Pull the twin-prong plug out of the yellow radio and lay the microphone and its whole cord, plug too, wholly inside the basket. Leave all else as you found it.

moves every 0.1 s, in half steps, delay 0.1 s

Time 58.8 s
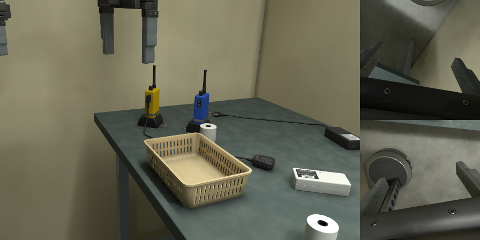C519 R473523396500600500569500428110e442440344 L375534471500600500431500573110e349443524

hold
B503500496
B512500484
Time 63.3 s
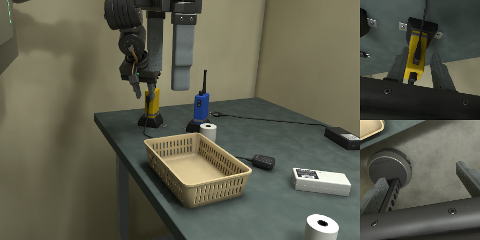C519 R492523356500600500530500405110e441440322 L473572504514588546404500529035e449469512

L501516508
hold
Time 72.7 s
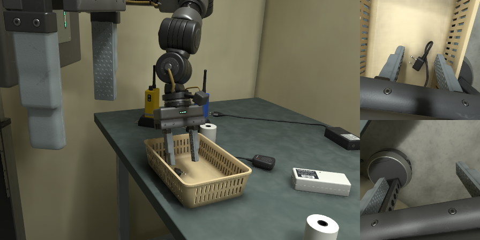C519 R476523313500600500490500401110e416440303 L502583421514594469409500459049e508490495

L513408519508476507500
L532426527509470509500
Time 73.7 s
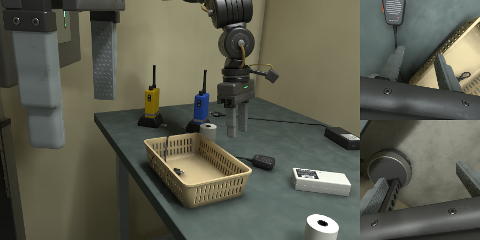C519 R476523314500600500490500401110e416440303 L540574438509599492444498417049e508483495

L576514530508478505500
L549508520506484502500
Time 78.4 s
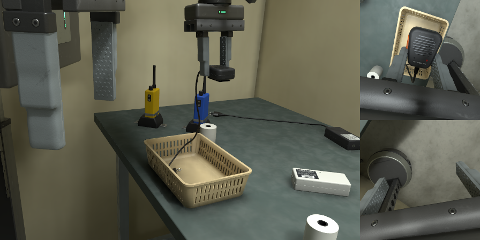C519 R476523313500600500490500401110e416440303 L513530409506599489411501455037e493452475

hold
L500498500
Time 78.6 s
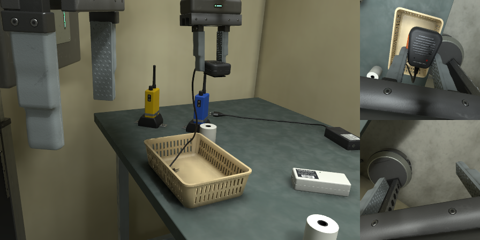C519 R476523313500600500490500401110e416440303 L512529408505599489410500456037e492452475

hold
hold
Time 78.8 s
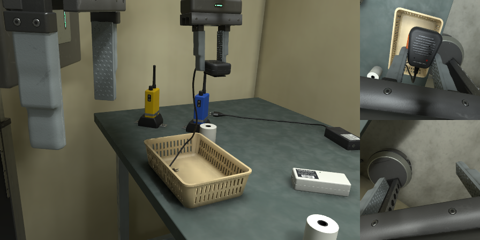C519 R476523314500600500490500401110e416440303 L513529408505599489410500456037e492452475

hold
L500514502
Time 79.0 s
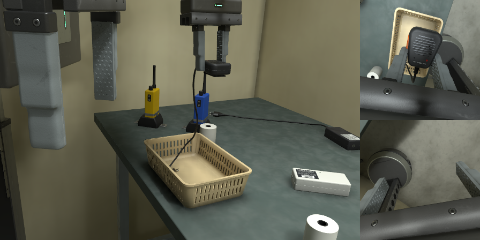C519 R476523313500600500490500401110e416440303 L512529408505599489410500456037e492452475

L500530502
L500556502
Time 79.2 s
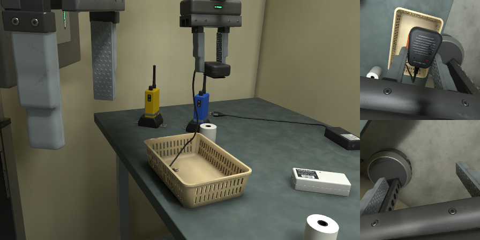C519 R476523313500600500490500401110e416440303 L512532408505599489410500456037e493453475

L498578502
L496594504
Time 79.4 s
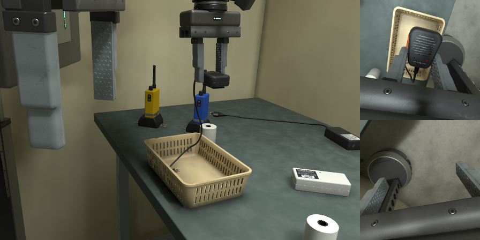C519 R476523314500600500490500401110e416440303 L512539408505599489410500456037e495458475

L498600504500502498500
L498600504
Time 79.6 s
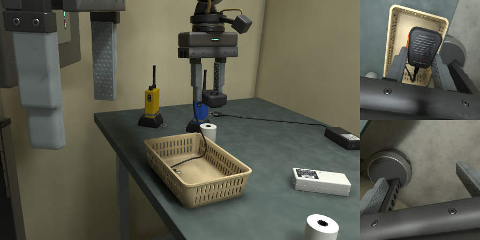C519 R476523313500600500490500401110e416440303 L512549408505599489410500457037e497464474

L498600504
L502594504
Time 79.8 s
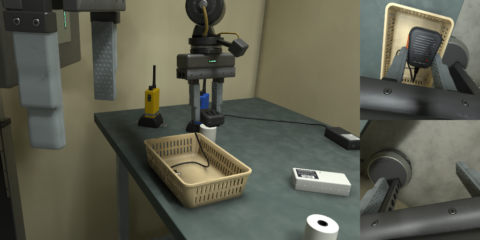C519 R476523313500600500490500401110e416440303 L512560409506599490410501457037e499471474

L504590506
L506588506
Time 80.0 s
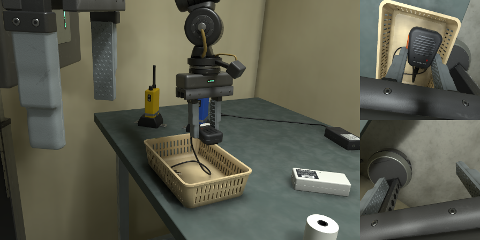C519 R476523313500600500490500401110e416440303 L512569409506599490410501457037e501477473

L506586506
L508584507
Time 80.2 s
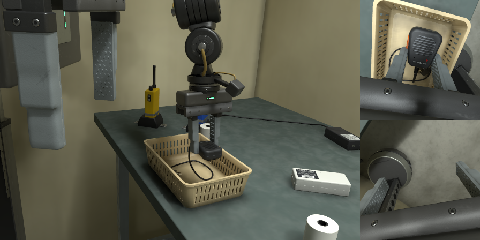C519 R476523313500600500490500401110e416440303 L513578410506599490410501457037e501483473

L506576504
L504562502
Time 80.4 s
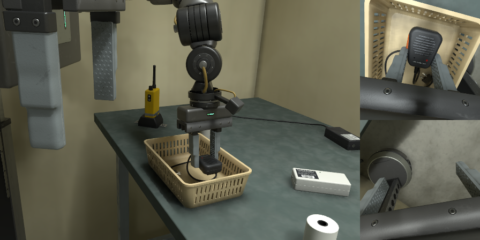C519 R476523313500600500490500401110e416440303 L514586410506599490410501457037e502489472

L502548502
L502534500
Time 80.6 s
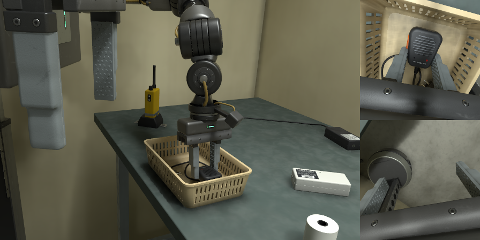C519 R476523313500600500490500401110e416440303 L514591410506599489410501457037e502493471

L500526502
L500514500e498502494
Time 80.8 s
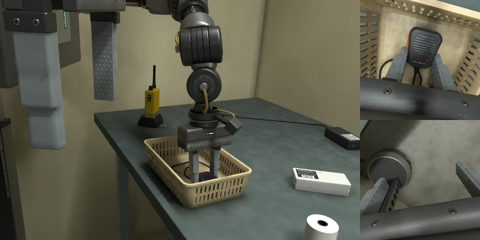C519 R476523313500600500490500401110e416440303 L514594410506599490410501457037e502495471

L500506500e498496496
Le498498500
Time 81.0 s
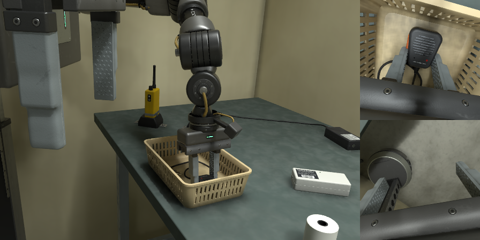C519 R476523313500600500490500401110e416440303 L514595410506599490410501457037e501495470

hold
hold
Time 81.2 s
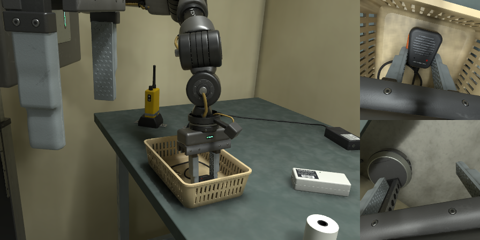C519 R476523313500600500490500401110e416440303 L514595410506599489410501457037e501495471

L500500502
L500500502500500500520
hold
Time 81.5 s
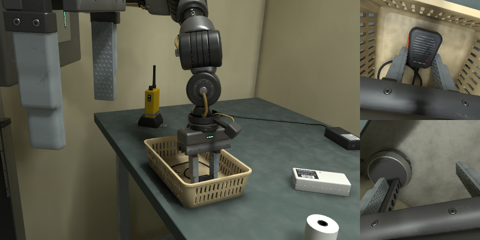C519 R476523313500600500490500401110e416440303 L514595410506599489410501457037e501495471

hold
hold
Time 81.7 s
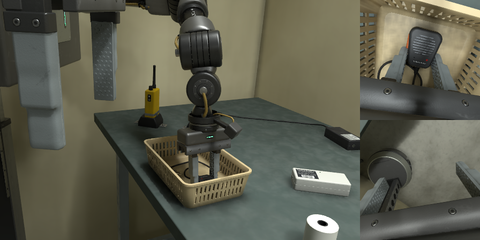C519 R476523313500600500490500401110e416440303 L514595410506599489410501457053e501495471

hold
hold
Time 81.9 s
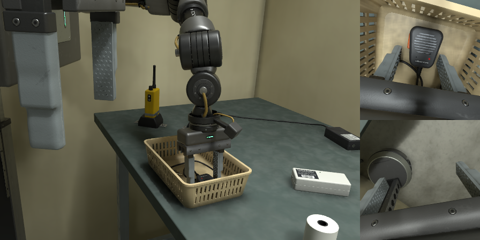C519 R476523313500600500490500401110e416440303 L514595410506599489410501457057e501495471

L500494500
L498482502
L498462504
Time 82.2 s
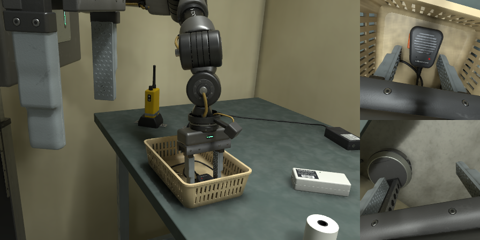C519 R476523313500600500490500401110e416440303 L514594410506599489410501457057e502494471

L495440508
L496418506
